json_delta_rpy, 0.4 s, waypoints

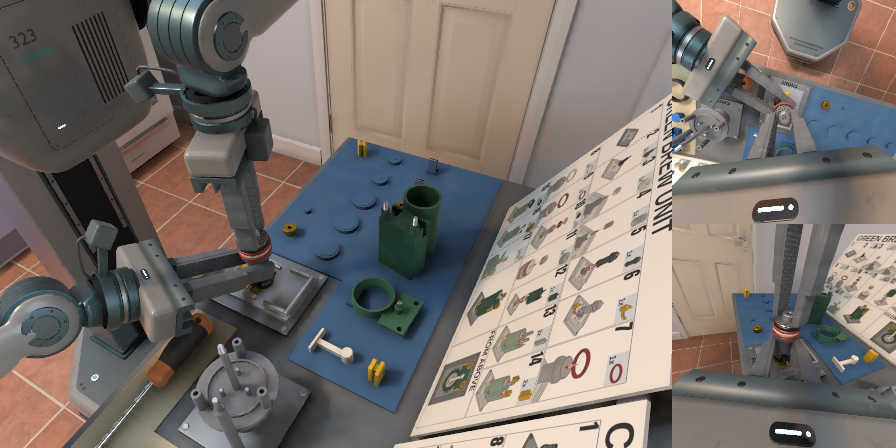R 486 -80 55, 39 86 -34, 91 -42 0, 29. L 487 -79 117, 0 0 -100, -41 91 0, 27. Camera 808 -386 538, -38 61 -70, 87 49 -4

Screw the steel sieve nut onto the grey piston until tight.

{"right": {"position": {"x": -0.5, "y": -1.3, "z": 0.8}, "rotation": {"roll": -0.3, "pitch": 0.2, "yaw": -0.2}, "grip": 0.15}, "left": {"position": {"x": 0.0, "y": -0.1, "z": 0.3}, "rotation": {"roll": -0.1, "pitch": -0.2, "yaw": 41.4}}}
